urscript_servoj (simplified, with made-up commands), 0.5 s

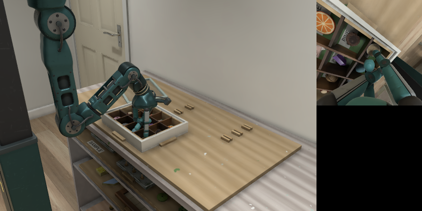R joints 11 -6 135 2 -97 162, 341 -70 66, -13 -15 -98, -99 -9 14, 35, tips 0 41 130, 17 10 162, 15 -9 108. Torso joints 713. Base. Camera -257 -938 694, 54 71 -45, 79 -61 -1
servoj([0.1865, -0.1031, 2.3546, 0.0423, -1.6843, 2.8207])
rq_move(195)
set_thumb([0.000, 0.041, 0.130])
set_index([0.017, 0.010, 0.162])
set_middle([0.015, -0.009, 0.108])
set_torso([0.713])
set_base([0.000, 0.000, 0.0000])

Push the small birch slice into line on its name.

servoj([0.1791, -0.1272, 2.3246, 0.0388, -1.6275, 2.8247])
rq_move(197)
set_thumb([0.000, 0.034, 0.135])
set_index([0.016, 0.010, 0.162])
set_middle([0.019, -0.011, 0.099])
set_base([0.000, 0.000, 0.0002])
